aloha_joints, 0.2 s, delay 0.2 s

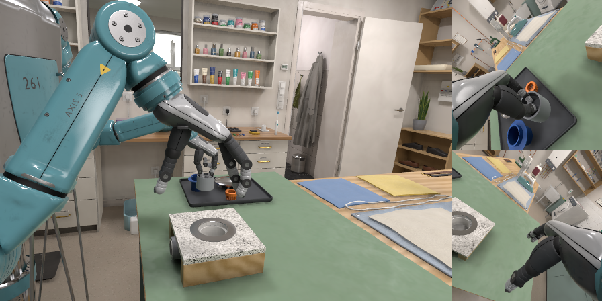R joints 21 16 -18 137 10 -115 26, 393 -187 256, 0 0 -100, 100 0 0, 96, tips 15 -12 123, 21 106 124, 4 106 125. L joints 7 21 1 104 18 -72 7, 463 326 93, 0 0 -100, -100 -4 0, 0, tips 15 -36 124, 16 -57 125, 6 -44 65. Torso joints 483. Base. Camera 350 -586 413, 18 95 -24, 98 -18 6
[0.124, 0.363, 0.012, 1.810, 0.308, -1.251, 0.116, 0.00, 0.015, -0.036, 0.124, 0.016, -0.057, 0.125, 0.006, -0.044, 0.065, 0.358, 0.276, -0.312, 2.395, 0.166, -2.000, 0.456, 1.00, 0.015, -0.012, 0.123, 0.021, 0.106, 0.124, 0.004, 0.106, 0.125, 0.483, 0.000, 0.000, 0.000]

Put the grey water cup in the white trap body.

[0.184, 0.375, -0.043, 1.944, 0.363, -1.408, 0.098, 0.00, 0.016, -0.042, 0.123, 0.016, -0.052, 0.124, 0.006, -0.044, 0.065, 0.357, 0.276, -0.311, 2.396, 0.167, -1.999, 0.456, 1.00, 0.015, -0.012, 0.123, 0.021, 0.106, 0.124, 0.004, 0.106, 0.125, 0.483, 0.000, 0.000, 0.001]
